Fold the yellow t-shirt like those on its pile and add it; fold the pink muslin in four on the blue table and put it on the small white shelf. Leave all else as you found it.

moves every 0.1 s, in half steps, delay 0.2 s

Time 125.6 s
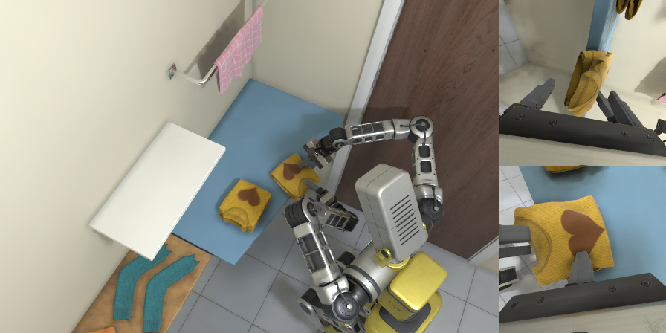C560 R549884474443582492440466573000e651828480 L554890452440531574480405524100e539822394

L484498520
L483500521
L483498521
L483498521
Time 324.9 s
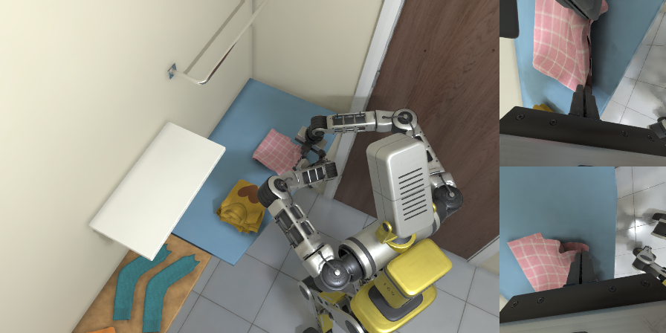C560 R553881488485599509583517447002e632813476 L540885464449579534565562456002e517807406

hold
R498494501501500504500 L497494502501500502500
R495488503502500506500 L492486503
R492482505504502509500e510484501 L489480505502500503500
R490478507505502511500e513484501 L487478506502498503500
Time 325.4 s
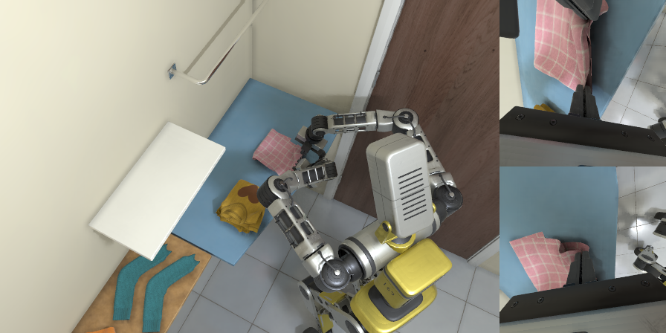C560 R553881489483598509583519447002e632813476 L539884464448578535565562457002e517807406

R490476507505500511500 L488474508502498503500
R491474504505500511500 L488470508502500506500
R489470505507500514500 L487468506502500506500
R487466506507500514500 L487464506503500505500
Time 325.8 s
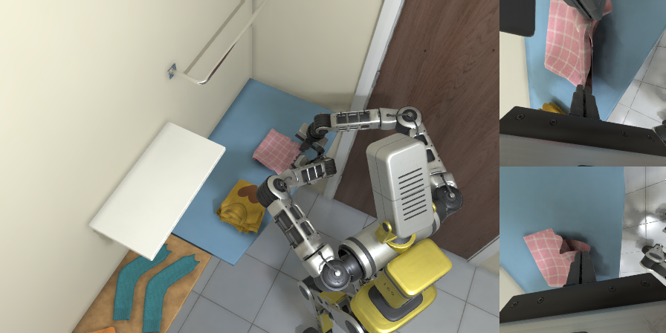C560 R551876490476596512581527447002e635810476 L536879466446576535564565458002e517805405

R488464508507500514500 L487460509503500505500
R489462505507500514500 L486460507502498506500e503472493
R492458505508500516500 L487456506502498506500
R491456504508498516500 L490454507503500505500
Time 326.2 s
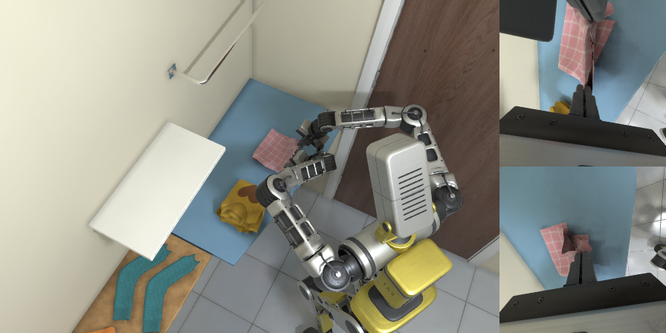C560 R548869491466592517577538449002e638808477 L534871467443573537561568459002e516801404

R492452505508498516500 L490450507503500505500
R492450505508500516500e521480498 L490448507
R492446505508500516500e519476497 L492446505501498504500
R492444503508498516500 L492444505502498506500
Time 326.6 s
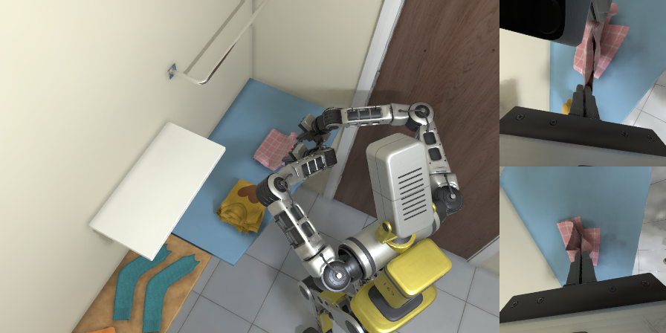C560 R546859492455586523572550452002e642806477 L531861469440570538558571461002e516795402

R493442504507498514500 L493442504
R495440503507498514500 L495442503502500503500
R496440501507498514500 L497440502502498503500e508468487
R500440500506500513500 L498440501502498503500e511466488
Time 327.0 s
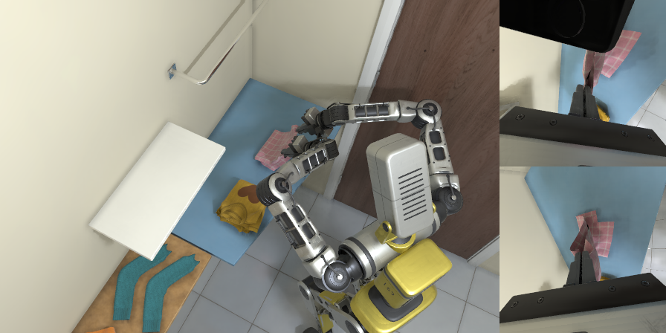C560 R545847493445579527566561456002e647801477 L530848470438568538557573462002e517790399

R503438498506500513500 L502438499501500504500
R505438497505498511500 L505438497501498504500
R508438495507498510500 L508438495501498504500
R512440492505498508500 L512440492
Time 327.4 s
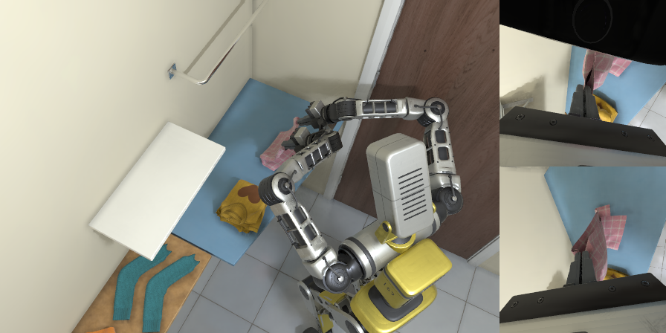C560 R545833493438572530560569460002e651798476 L530835469435566538555575463002e518783396

R513442491505500508500e523478492 L512442492502500503500
R513448491503500508500 L512448492
R512454492502500506500 L512456492
R510462493502500503500 L512462492
